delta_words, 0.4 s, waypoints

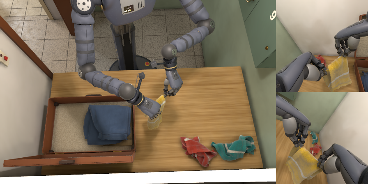R 59 1037 295, 12 99 2, 89 -11 -44, 0, tips 17 39 124, 22 54 126, 6 53 126, -13 47 122, -28 49 109. L 128 1041 383, -25 92 -30, -58 10 81, 0, tips 16 -39 125, 22 -52 126, 5 -49 125, -12 -46 121, -28 -49 109. Base. Camera 1402, -2 94 35, 100 2 0

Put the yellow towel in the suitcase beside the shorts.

R left 1 near 1 tipaway 0t504544473i497473487m498486492r500500500l500500500 L left 1 near 1 tipaway 0t505453471i495529485m500512493l500500500 B534497378
